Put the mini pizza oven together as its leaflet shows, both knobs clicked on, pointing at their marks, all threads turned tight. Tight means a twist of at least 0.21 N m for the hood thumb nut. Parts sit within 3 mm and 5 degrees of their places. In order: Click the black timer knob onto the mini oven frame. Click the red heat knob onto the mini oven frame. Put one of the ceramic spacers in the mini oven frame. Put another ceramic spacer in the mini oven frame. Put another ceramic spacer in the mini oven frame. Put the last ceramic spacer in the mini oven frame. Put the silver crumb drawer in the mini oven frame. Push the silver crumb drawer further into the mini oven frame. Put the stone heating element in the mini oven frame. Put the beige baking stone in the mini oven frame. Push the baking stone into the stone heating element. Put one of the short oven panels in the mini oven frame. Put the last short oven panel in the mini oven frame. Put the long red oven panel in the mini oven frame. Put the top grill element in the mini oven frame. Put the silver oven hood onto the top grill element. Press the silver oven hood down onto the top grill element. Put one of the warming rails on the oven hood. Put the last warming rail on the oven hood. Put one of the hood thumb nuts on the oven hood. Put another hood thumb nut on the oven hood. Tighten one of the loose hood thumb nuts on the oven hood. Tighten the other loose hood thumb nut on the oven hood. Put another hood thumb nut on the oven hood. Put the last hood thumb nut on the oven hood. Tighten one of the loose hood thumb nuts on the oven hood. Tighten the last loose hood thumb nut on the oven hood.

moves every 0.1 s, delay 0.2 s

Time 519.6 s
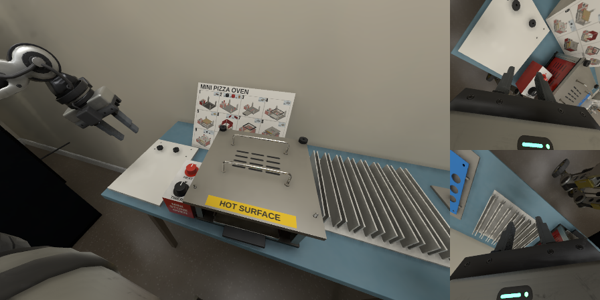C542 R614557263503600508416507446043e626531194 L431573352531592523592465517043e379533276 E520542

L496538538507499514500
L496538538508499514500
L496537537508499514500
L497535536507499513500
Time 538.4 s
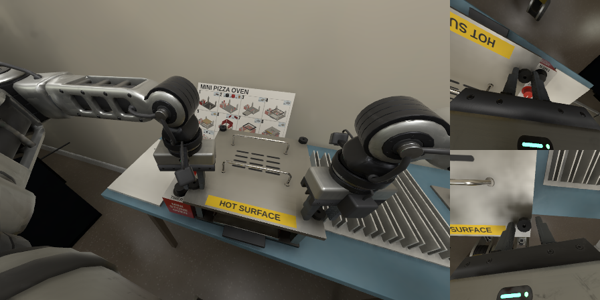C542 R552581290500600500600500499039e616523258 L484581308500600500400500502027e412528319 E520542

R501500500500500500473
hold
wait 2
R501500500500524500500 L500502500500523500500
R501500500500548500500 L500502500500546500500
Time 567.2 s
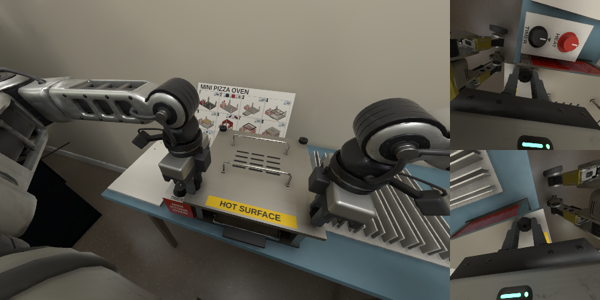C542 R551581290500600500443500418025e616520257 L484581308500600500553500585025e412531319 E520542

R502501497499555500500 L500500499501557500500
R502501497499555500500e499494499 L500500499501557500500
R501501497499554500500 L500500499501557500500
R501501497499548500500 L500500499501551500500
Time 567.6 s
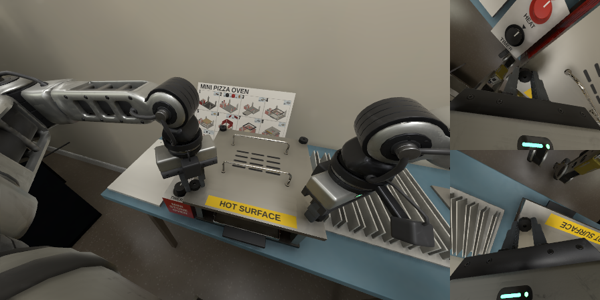C542 R551582290500600501401500486025e615518257 L484582308500600500599500516025e412532319 E520542

R501501497499541500500 L500500499501542501500e500500501
R500501497499537500500 L500500499501537501500
R500501497499535500500 L500500499500535501500
R500501497499535501500 L499500499500535501500
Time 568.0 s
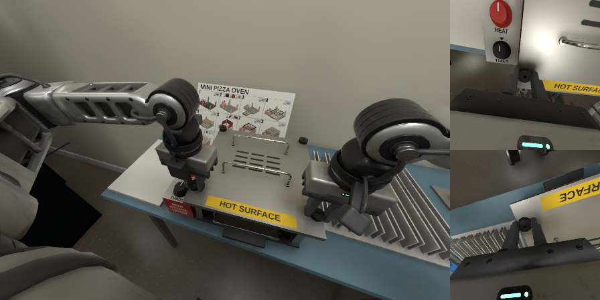C542 R552582290500600501412500548025e615517257 L484582308500600500588500452025e413533319 E520542

R500501497499536501500e499495498 L499500499500536501500
R500500497499536500500 L499500499500536501500e500498500
R500500498499535500500 L499500499500535500500
R500500498500525500500 L499500499500524500500
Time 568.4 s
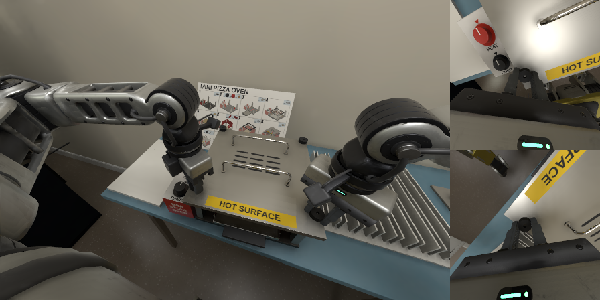C542 R552581290500600501447499585025e615515256 L484581308500600500553500415025e413533319 E520542

R500500498500512500500 L499500499500511501500
hold
hold
R500500498499502500515 L500500499500502500515
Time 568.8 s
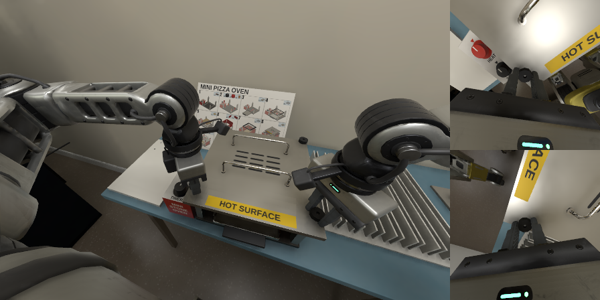C542 R551582290500600501466499594025e614514256 L484582308500600500534500406025e413533319 E520542

hold
L500500500
R500500500500500500500
hold
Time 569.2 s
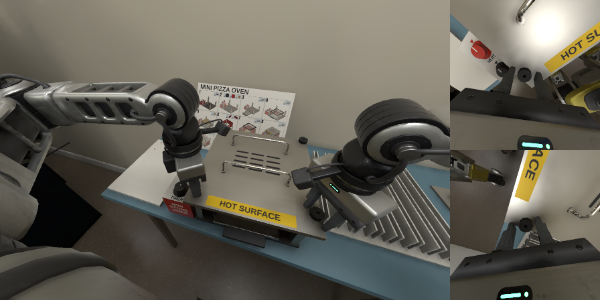C542 R552582290500600500467500594040e615514257 L484582308500600500533500405040e413533319 E520542

hold
R500495500 L500494500
R501488499 L498488500
R508479496 L491479501
R516473492500500500540 L482473501500500500540
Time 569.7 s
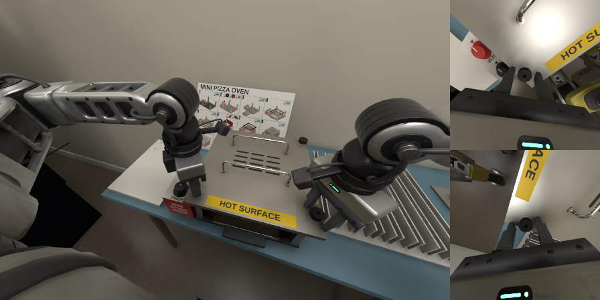C542 R552580290500600500467500594040e615513256 L484580308500600500532500405040e412532319 E520542

R526471487 L471470501
R534472482 L462472502
R537474481 L459474503
R535477482 L461477503
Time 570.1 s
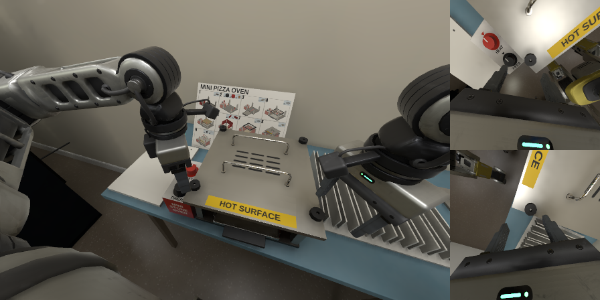C542 R562567284500600500467500594080e621511242 L472567309501600500532500405080e401528310 E520542

R527483487 L470483502
R517490492 L481490501
R508495497 L491496501
R502499499
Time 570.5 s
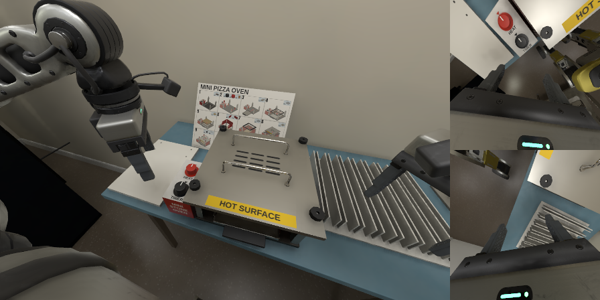C542 R573560279500600501467499594080e626513229 L460560310501600500532500405080e391528300 E520542

hold
hold
hold
hold
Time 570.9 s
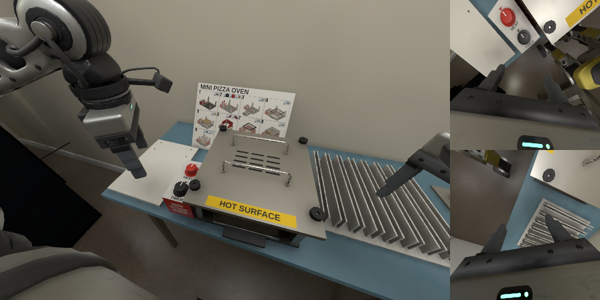C542 R574559278500600500467500594080e626513228 L459559310501600500532500405080e391528299 E520542

hold
hold
hold
hold
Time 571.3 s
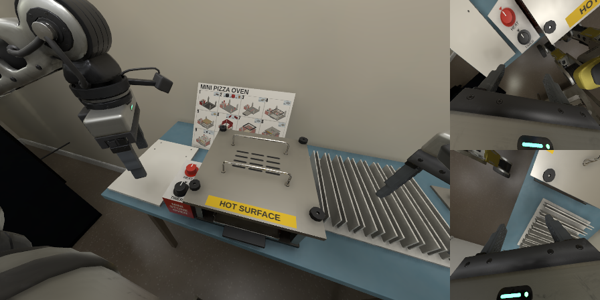C542 R574559278500600500467500594080e626513228 L459559310500600500532500405080e391528299 E520542

hold
hold
hold
hold
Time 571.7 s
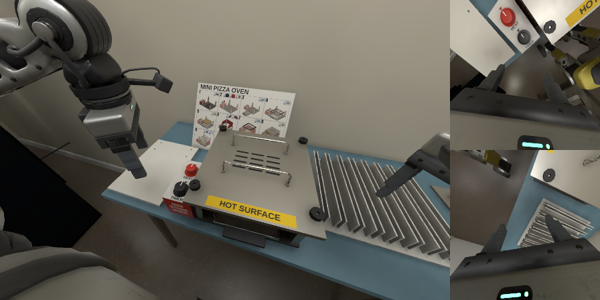C542 R574559278500600500467500594080e626513228 L459559310500600500532500405080e391528299 E520542

done
